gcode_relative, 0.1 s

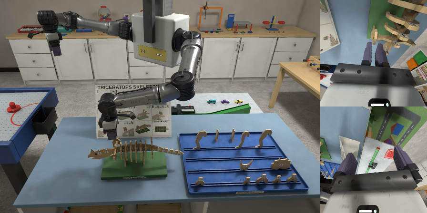R 463 -389 420, 0 0 -100, -40 -91 0, 94. L 600 143 157, 0 0 -100, 79 61 0, 13. Base. Camera 1126 765 813, -70 -47 -53, -56 83 0

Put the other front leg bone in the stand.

T2 G91 G1 X-13.7 Y15.9 Z2.4 A0.0 B0.0 C0.0 S23.5
